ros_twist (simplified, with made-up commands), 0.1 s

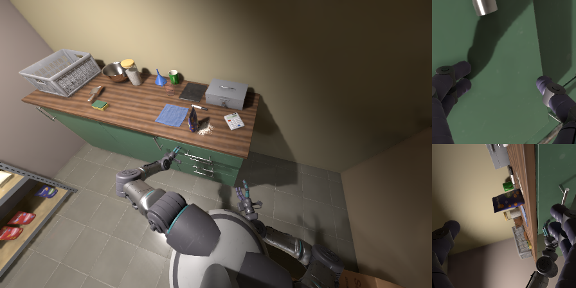R 262 48 869, 71 70 -6, -20 11 -97, 68, tips 0 -40 96, 8 40 97, -8 39 97. L 298 490 717, 81 24 -53, -57 19 -80, 50, tips 0 31 96, 8 -30 97, -8 -30 96. Camera 39 38 1503, 46 29 -84, 54 -84 0

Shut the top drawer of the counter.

right_twist: {linear: {x: 0.000, y: 0.000, z: 0.000}, angular: {x: 0.00, y: 0.00, z: 0.00}}
right_gripper: {position: 0.068}
right_thumb: {thumb_x: 0.000, thumb_y: 0.000, thumb_z: 0.000}
right_index: {index_x: 0.000, index_y: 0.000, index_z: 0.000}
right_middle: {middle_x: 0.000, middle_y: 0.000, middle_z: 0.000}
left_twist: {linear: {x: 0.068, y: 0.019, z: -0.001}, angular: {x: 0.00, y: 0.00, z: 0.00}}
left_gripper: {position: 0.052}
left_thumb: {thumb_x: 0.000, thumb_y: 0.000, thumb_z: 0.000}
left_index: {index_x: 0.000, index_y: 0.000, index_z: 0.000}
left_middle: {middle_x: 0.000, middle_y: 0.000, middle_z: 0.000}
